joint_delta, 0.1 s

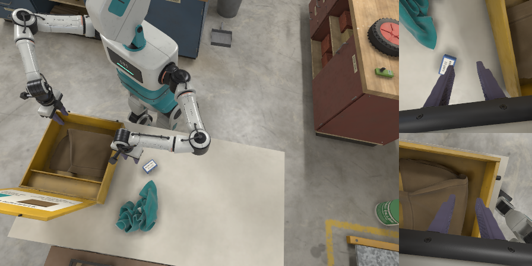R joints 112 34 -115 99 -73 75 -60, 469 -159 187, 0 0 -100, -88 -47 0, 42. L joints 96 57 -95 116 92 -88 76, 411 243 171, 1 -1 -100, 30 -95 1, 46. Torso joints 397. Base. Camera 586 634 1330, -39 -17 -90, -60 79 11

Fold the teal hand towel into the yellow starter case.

L490523496491489506544500 B500500500
